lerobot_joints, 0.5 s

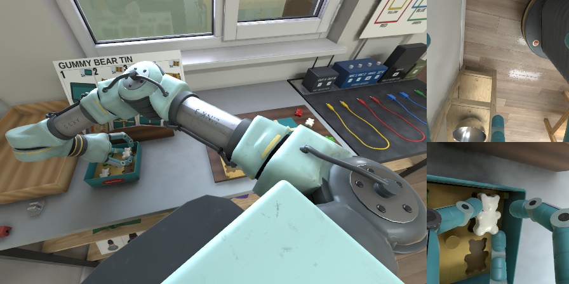R joints 93 -10 -113 64 -142 127 -18, 551 -19 50, 17 -58 -80, -72 -62 30, 37, tips 0 -28 147, 20 11 145, -25 15 147. L joints 36 117 -33 139 -99 93 -68, 223 431 168, 0 0 -100, 30 -95 0, 142, tips 0 82 147, 71 -41 147, -71 -41 147. Torso joints 355. Base. Head -37 50. Camera 86 -43 525, 51 -39 -77, -61 -80 0
{"right_j1.pos": 93.1, "right_j2.pos": -10.1, "right_j3.pos": -113.0, "right_j4.pos": 64.3, "right_j5.pos": -142.1, "right_j6.pos": 126.6, "right_j7.pos": -18.0, "right_grip.pos": 26, "right_thumb_x.pos": 0.0, "right_thumb_y.pos": -27.6, "right_thumb_z.pos": 147.0, "right_index_x.pos": 20.2, "right_index_y.pos": 11.5, "right_index_z.pos": 144.8, "right_middle_x.pos": -24.6, "right_middle_y.pos": 15.2, "right_middle_z.pos": 146.6, "left_j1.pos": 36.4, "left_j2.pos": 116.7, "left_j3.pos": -33.1, "left_j4.pos": 139.5, "left_j5.pos": -99.1, "left_j6.pos": 93.0, "left_j7.pos": -68.4, "left_grip.pos": 100, "left_thumb_x.pos": 0.0, "left_thumb_y.pos": 82.0, "left_thumb_z.pos": 146.6, "left_index_x.pos": 71.1, "left_index_y.pos": -41.1, "left_index_z.pos": 146.5, "left_middle_x.pos": -71.1, "left_middle_y.pos": -41.1, "left_middle_z.pos": 146.5, "t1.pos": 355.3, "forward.pos": 0.0, "left.pos": 0.0, "turn_left.pos": 0.0, "pan.pos": -37.3, "tilt.pos": 50.1}

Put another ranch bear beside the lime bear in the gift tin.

{"right_j1.pos": 91.4, "right_j2.pos": -10.3, "right_j3.pos": -113.4, "right_j4.pos": 63.3, "right_j5.pos": -142.6, "right_j6.pos": 125.3, "right_j7.pos": -17.2, "right_grip.pos": 24, "right_thumb_x.pos": 0.0, "right_thumb_y.pos": -26.6, "right_thumb_z.pos": 147.0, "right_index_x.pos": 19.9, "right_index_y.pos": 11.4, "right_index_z.pos": 144.7, "right_middle_x.pos": -23.6, "right_middle_y.pos": 14.2, "right_middle_z.pos": 146.6, "left_j1.pos": 36.4, "left_j2.pos": 116.7, "left_j3.pos": -33.1, "left_j4.pos": 139.5, "left_j5.pos": -99.1, "left_j6.pos": 93.0, "left_j7.pos": -68.4, "left_grip.pos": 100, "left_thumb_x.pos": 0.0, "left_thumb_y.pos": 82.0, "left_thumb_z.pos": 146.6, "left_index_x.pos": 71.1, "left_index_y.pos": -41.1, "left_index_z.pos": 146.5, "left_middle_x.pos": -71.1, "left_middle_y.pos": -41.1, "left_middle_z.pos": 146.5, "t1.pos": 355.3, "forward.pos": 0.0, "left.pos": 0.0, "turn_left.pos": 0.0, "pan.pos": -37.3, "tilt.pos": 50.1}
